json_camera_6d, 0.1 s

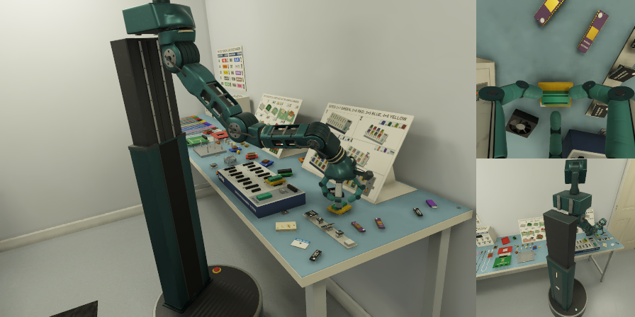R 322 142 977, 11 94 32, -99 14 -9, 46, tips 0 -31 137, 27 16 137, -27 16 137. Base. Camera 509, -11 -94 -32
{"arm": {"position": [0.322, 0.142, 0.977], "rotation": [0.127, 0.308, -0.943, -0.986, 0.143, -0.086], "gripper": 0.046, "thumb": [0.000, -0.031, 0.137], "index": [0.027, 0.016, 0.137], "middle": [-0.027, 0.016, 0.137]}, "base": [0.000, 0.000, 0.000]}

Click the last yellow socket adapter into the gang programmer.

{"arm": {"position": [0.324, 0.152, 0.980], "rotation": [0.126, 0.307, -0.943, -0.986, 0.144, -0.085], "gripper": 0.046, "thumb": [0.000, -0.031, 0.137], "index": [0.027, 0.015, 0.137], "middle": [-0.027, 0.016, 0.137]}, "base": [0.000, 0.000, 0.000]}
